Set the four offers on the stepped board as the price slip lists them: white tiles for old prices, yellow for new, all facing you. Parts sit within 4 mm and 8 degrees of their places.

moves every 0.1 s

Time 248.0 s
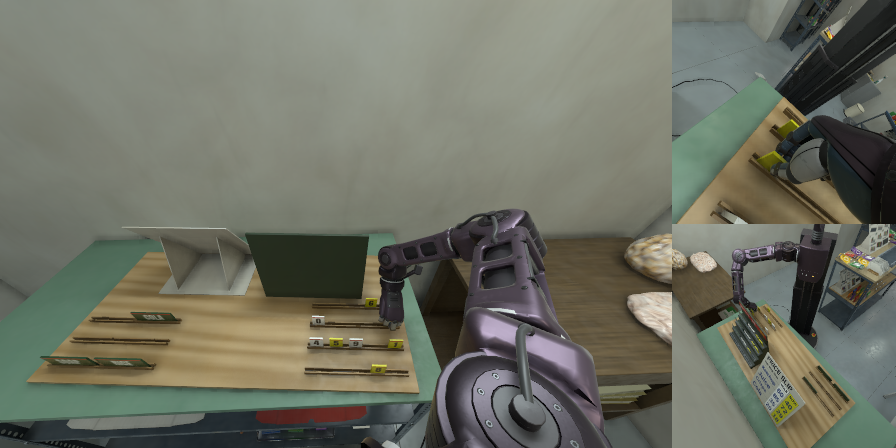C539 R538657332500599511497511401001t513532605i520546606m505546606r492534555l482533550e570565318

R500493500t500506498i499498499m500498499
R499485499t501511495i498497497m500496497r500500498l500500498
R499473498502500499500t501512495
R499465498505500499500t501512496i499494498m499494497r500500497l501500498
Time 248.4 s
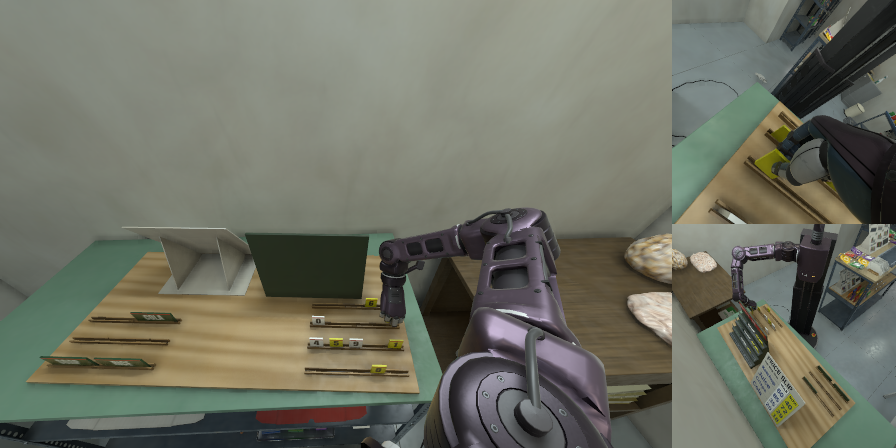C539 R538650332500599512498512401000t513534604i519547605m506546605r492534554l482533548e573563316

R500464498511500500500t501510497l501500498
R500469497515500500500r500500498
R500479497515500499500m500494498r500500498l500500498
R499489498512500499500
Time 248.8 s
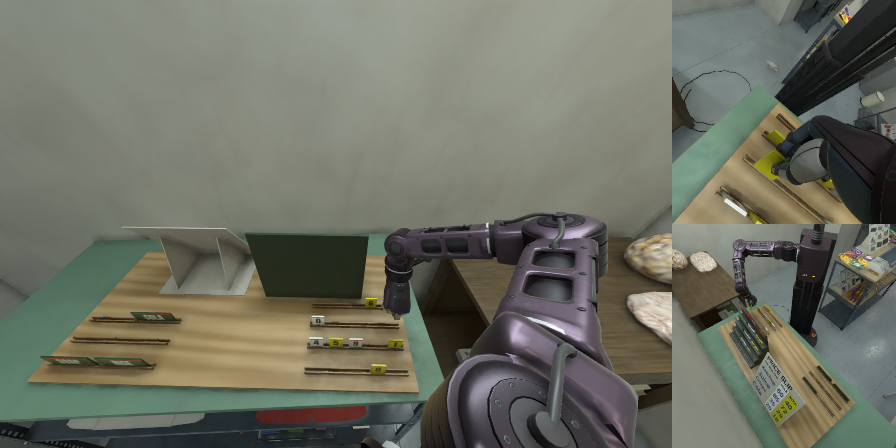C539 R538639332501595530498530405000t513533605i520545606m505545606r492534551l482533546e582560309

R498496499507500500500r500500498l500500498
hold
Rt501511496r500500498l500501498
hold
hold
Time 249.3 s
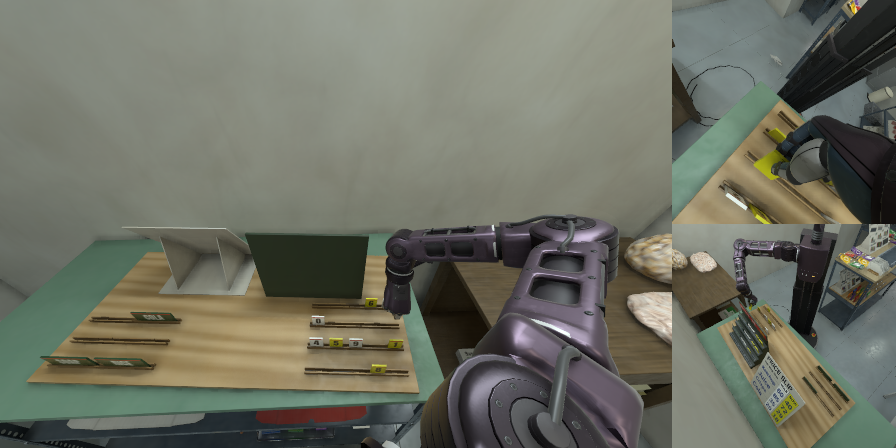C539 R538639332500594534498534406000t513533605i520545606m505545606r492534549l482534544e584559306

Rr500501499l500501499 B502502501
B507508503
B514517507
B521525510
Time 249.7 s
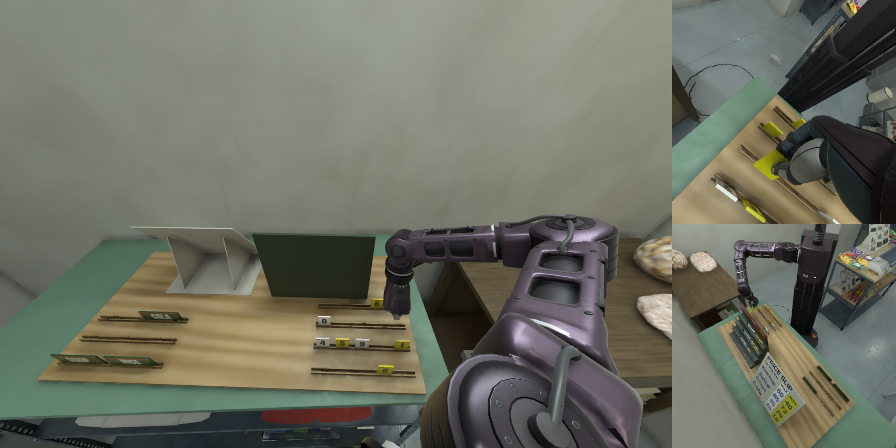C539 R537639332500594534498534406000t513533605i520545606m505545606r492534548l482535543e584559306

Rr499501499 B527533513
B532540516
B536545519
B539549520
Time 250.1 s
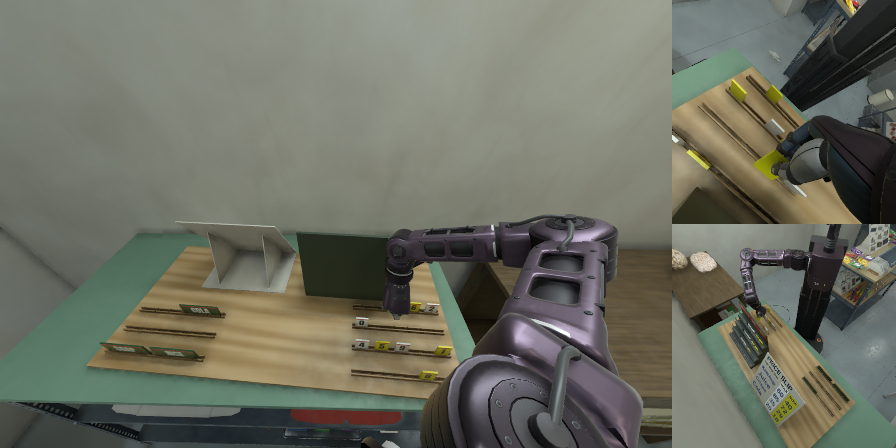C539 R538639332500594534498534406000t513533605i520545606m505545606r491535547l482535543e587559306

B541551520
B542552521
B541551521
B538547519
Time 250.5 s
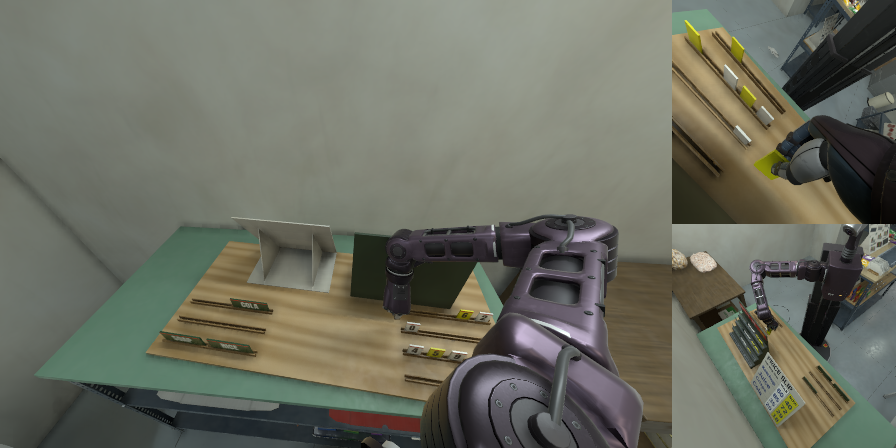C539 R539639332501594534498534406000t513533605i520545606m505545606r491535547l482535543e589559305

B535543517
B530538515
B525531513
B519522509
